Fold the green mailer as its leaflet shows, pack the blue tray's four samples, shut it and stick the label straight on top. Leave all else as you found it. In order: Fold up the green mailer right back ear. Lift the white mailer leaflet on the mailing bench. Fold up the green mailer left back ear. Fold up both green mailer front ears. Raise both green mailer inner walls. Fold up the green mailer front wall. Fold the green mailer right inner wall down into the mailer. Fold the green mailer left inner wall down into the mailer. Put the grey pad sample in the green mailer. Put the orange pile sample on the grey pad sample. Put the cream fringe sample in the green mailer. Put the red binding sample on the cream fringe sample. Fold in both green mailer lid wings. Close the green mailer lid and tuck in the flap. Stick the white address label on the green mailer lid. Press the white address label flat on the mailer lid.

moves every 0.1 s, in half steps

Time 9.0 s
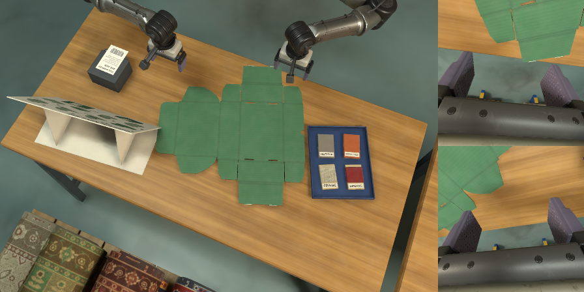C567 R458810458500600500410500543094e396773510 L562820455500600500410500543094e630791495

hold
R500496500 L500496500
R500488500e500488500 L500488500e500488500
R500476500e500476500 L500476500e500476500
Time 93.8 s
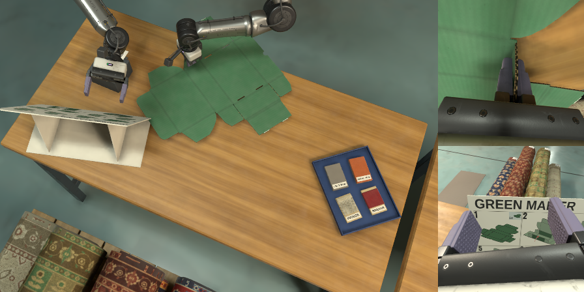C567 R414789413485520403404475509094e380744519 L472858489499600500445500584003e553807505

R512512507517484527500e501462489 L518500492500504500500
R513512498519484528500 L519500490498504499500
R510512494520484529500 L521502491497504501500
R510512494519484531500 L521502491499504502500
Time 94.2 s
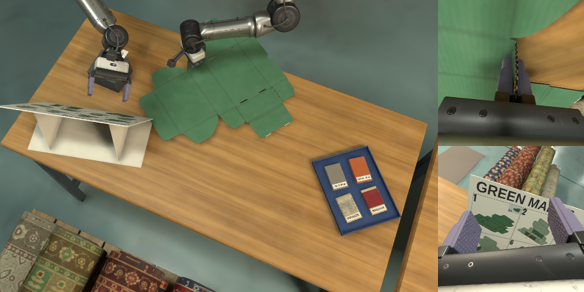C567 R416791413491531405411455494094e381737516 L476857487500600500448500585003e556806504

R509512496519484531500 L520500493500504500500
R509512496520484529500 L515500493
R507510495520484529500 L509500496
R509512496519486531500e517482489 L506500497499500502500
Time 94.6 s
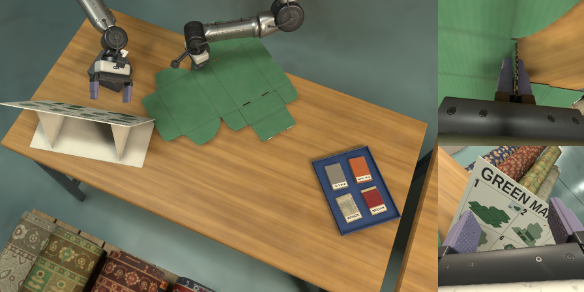C567 R418794412494542409424439477094e386729512 L479857486500600500450500586003e559805503

R509512496519486531500e513494493
R508514498520484529500e514494492 L503502499
R509508496519484528500e516488491
R509512496519484531500e522488489
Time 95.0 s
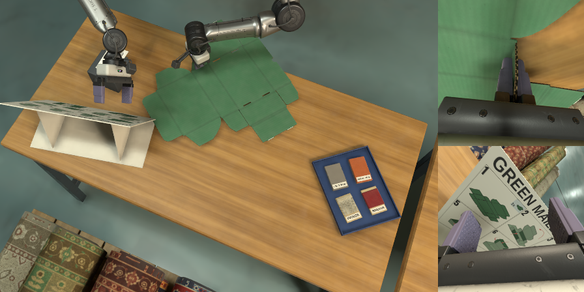C567 R420796411494552415442429460094e389727510 L480858486500600500450500587003e560805503

R508512498519484531500e524492486
R506510497519484531500e522492489
R508512498520484529500e522498489
R509510496519484531500e521504491
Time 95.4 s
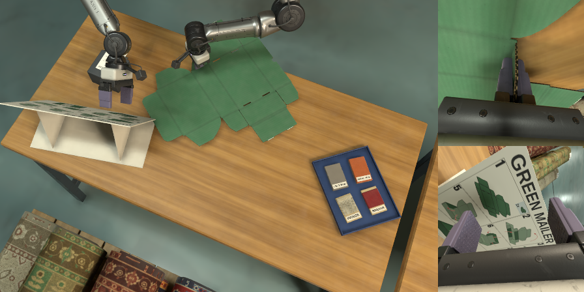C567 R421798411490562422464425444094e394726508 L480858486500600500450500587003e559804503

R507512495518484530500e524504490
R505518491517486527500e527516488
R501526478513490518500e532536488
R496538466507496508500e531564494
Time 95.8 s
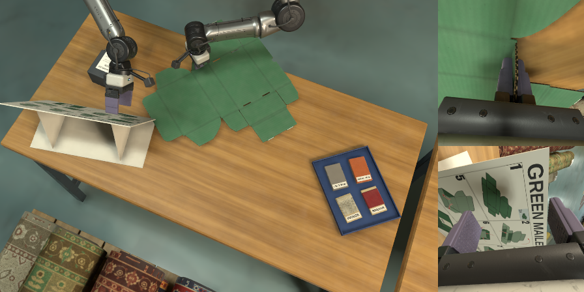C567 R422802408486569429484427433094e399730506 L480858486500600500450500587003e559805503

R494528474
hold
hold
hold
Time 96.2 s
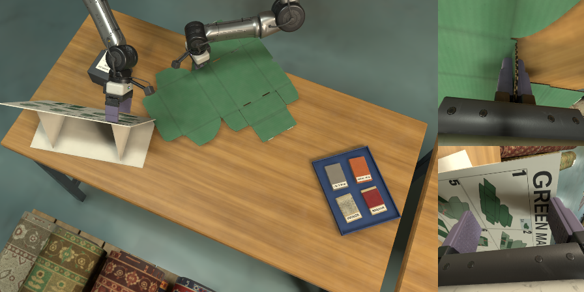C567 R422805405485569429485428433094e402736505 L480858486500600500450500587003e560805503

R497496496499500502500
R493492492496498503500
R491490488
R488492484496498503500
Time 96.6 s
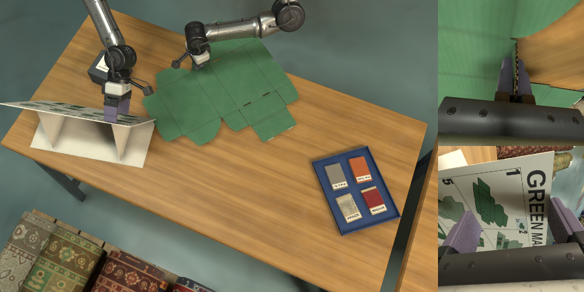C567 R420804403485568428486426434094e402736505 L480858486500600500450500587003e559805503

R491502484
R496512486
R498516492
R498514495
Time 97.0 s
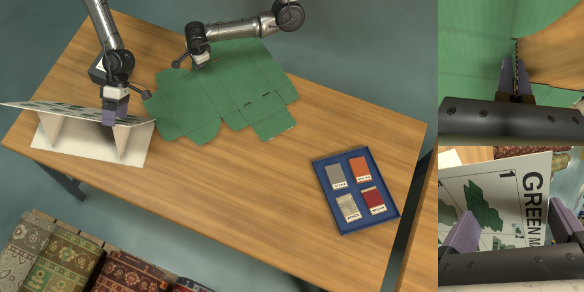C567 R419806401485567427487426434094e405738504 L480858486500600500450500587003e559805503

R500514500
R502514501
R501514503
hold
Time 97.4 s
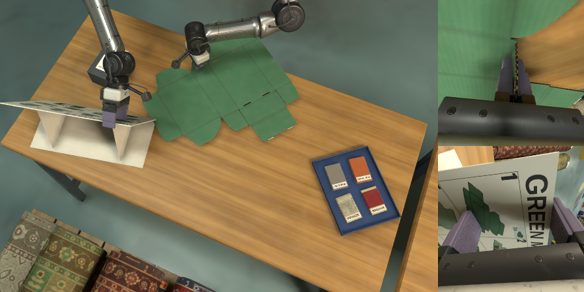C567 R419807400485566427487425435094e406740505 L480858486500600500450500587003e559805503

R500510504
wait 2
R502510505
R502516505
R502522505
R502528505
R502532505
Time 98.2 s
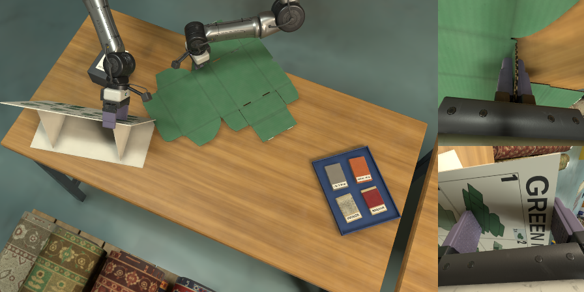C567 R419808400485566426487425435094e406741505 L480858486500600500450500587003e560805503

R502536505
R502538505
R502540505
hold
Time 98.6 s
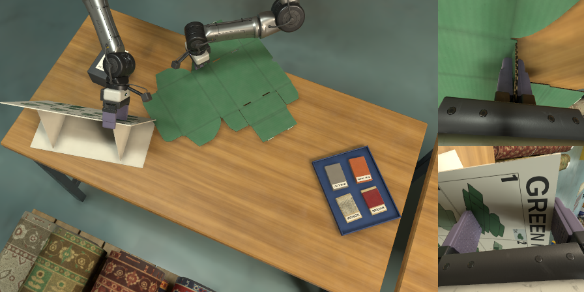C567 R419808400485567427487425435094e406741505 L480858486500600500450500587003e560805503

hold
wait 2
L503500506
L508500514
R501540507 L513500518
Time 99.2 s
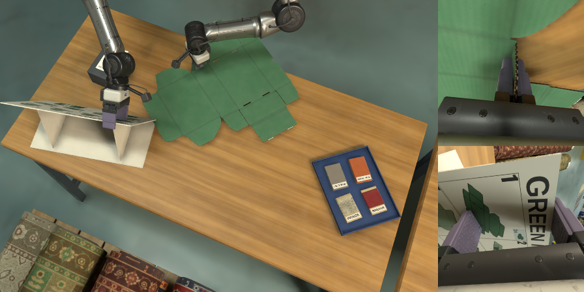C567 R419808400485567427487426434094e406741505 L480857486499600499450501586003e560805503

R501540507 L517502523502502501500
L524504518503506499500
L533504511504510497500
L549506497505520496500
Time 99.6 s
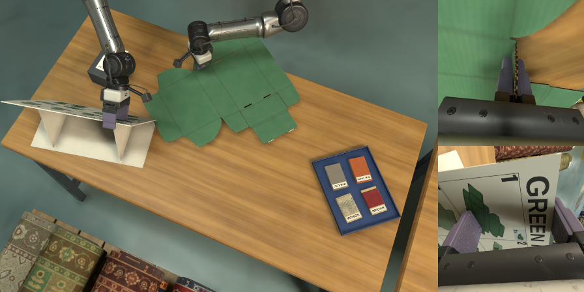C567 R419808400485567427486426434094e406741505 L482857484498600498453501588003e563804503

R499542506 L561506485505528496500
L567504473504536497500
L566504463502538496500
L562502457500538496500
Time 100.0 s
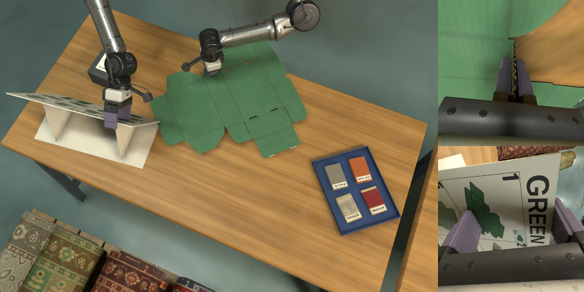C567 R421808400486569429482427434094e407741504 L493857476498600500472500596005e571799499

L555502457500536496500
L545502468500528496500
L532502479499520497500
L521502491
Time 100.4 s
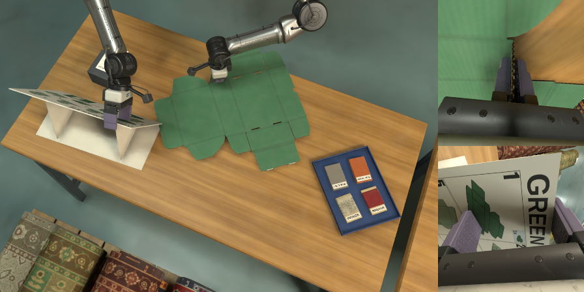C567 R421808400486569429480428433094e407741504 L499857470498600500485499599007e576794495

hold
hold
L508502507499506497500
hold
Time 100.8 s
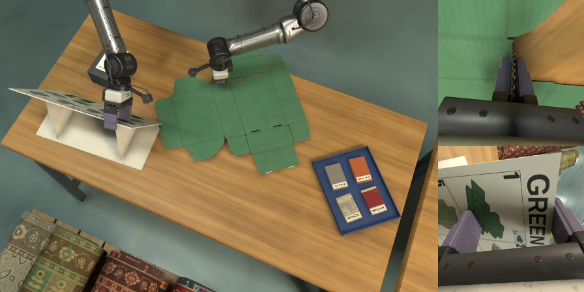C567 R421808400486569429480428433094e407741504 L499857469499600499486500599006e576794494

L509504512
L513504514
L514504517
L514504517
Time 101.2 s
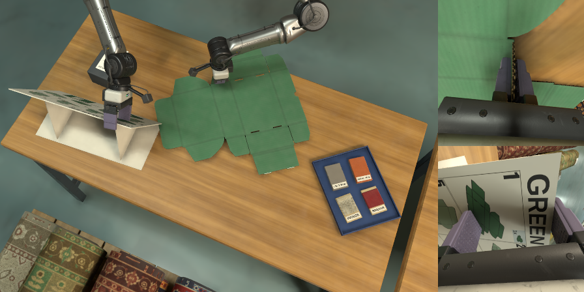C567 R421808400486569429480428433094e407741504 L500857468498600498486502599006e577794494

hold
L514504521
L510504528504500497500
L502506538504494497500
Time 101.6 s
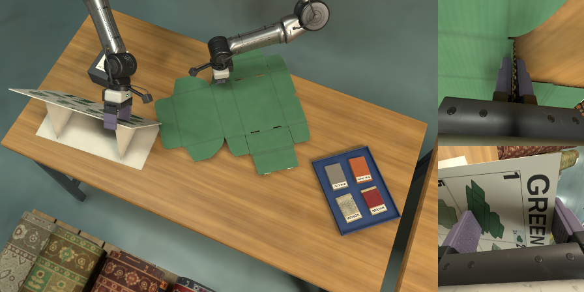C567 R421808400486569429480428433094e407741504 L500857468498600497483503599005e577794495

L490508556505486498500
L478508570505480498500
R489542508 L468508578508476498500
L464508578508474498500
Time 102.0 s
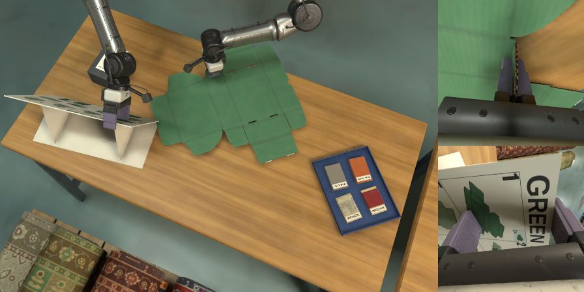C567 R420808400485568428485427434094e407741504 L492857476498600496467503594003e573798499

L460508576508472498500
L460508574508468498500
R498544508 L455508569510466499500
L452508567509466500500
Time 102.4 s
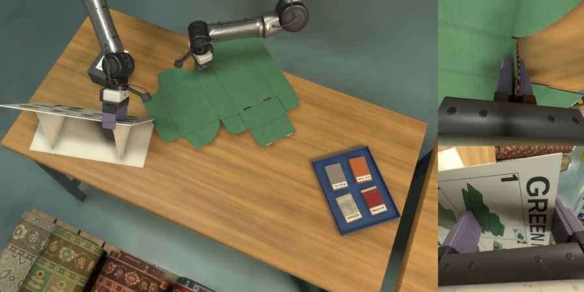C567 R419808400486567428489426433094e406741505 L481857485499600496449503586004e563804504

L450506566509466500500
L446506562507466499500
L445506554507468499500
L445504550506470501500
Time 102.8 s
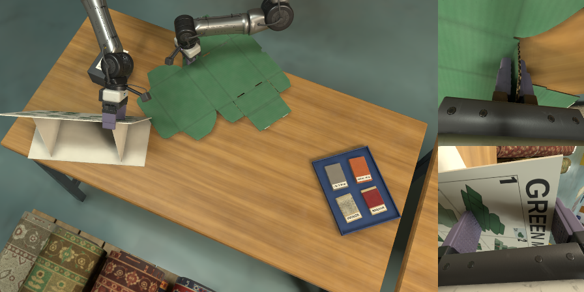C567 R418808400486568429493427432094e406740505 L469857492501600497434503575006e551809509

L459502541505476503500
L472502535504482505500
L486502526504488505500
hold
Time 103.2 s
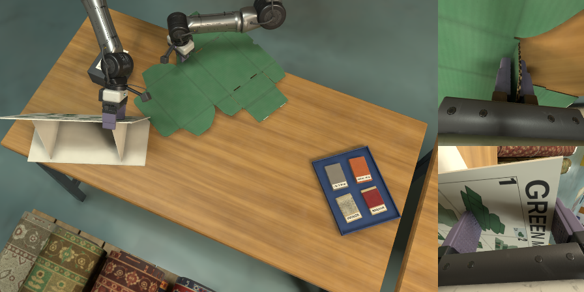C567 R418808400486569429494428431094e406740505 L464857495501600498428502569006e545811512

hold
hold
L508504527
L513504534
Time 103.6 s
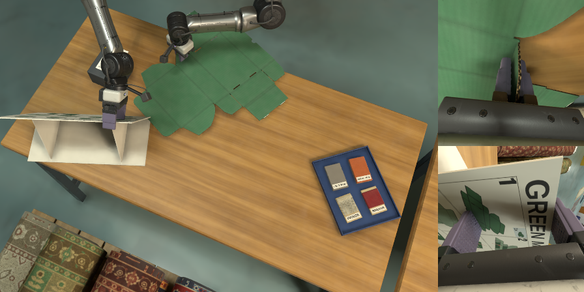C567 R418808400485569429494428431094e406740505 L464857495499600498428501569006e545811512

L518504542
L521506548
R502544505491504491500 L525508546508502498500
R495544504491498491500 L528508536507510499500
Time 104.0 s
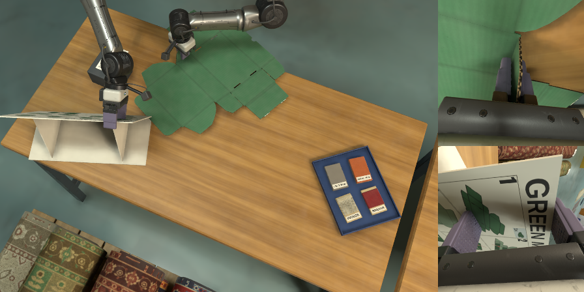C567 R419808400489569428494427432094e405740505 L465857497499600497430501571005e547811514

R489544503493494492500 L538508523507516499500
R485544503496492495500 L549506511505520498500
R479544505496492498500 L557508504506524497500
R473544503496488503500 L558508498504528497500
